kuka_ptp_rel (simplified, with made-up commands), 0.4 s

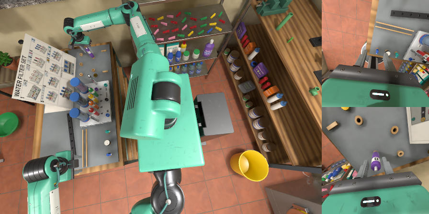R joints 68 79 -75 82 -94 83 103, 531 -647 990, -1 -1 -100, 98 -18 0, 42. L joints 93 38 -83 121 -84 96 89, 465 117 1130, 0 0 -100, 11 -99 0, 50. Torso joints 717. Base. Camera 73 113 1836, -2 -31 -95, -99 10 -1

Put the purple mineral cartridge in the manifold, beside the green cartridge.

R: PTP_REL {A1 -1.01, A2 -0.26, A3 -0.37, A4 -0.33, A5 -0.04, A6 -1.39, A7 -0.04}
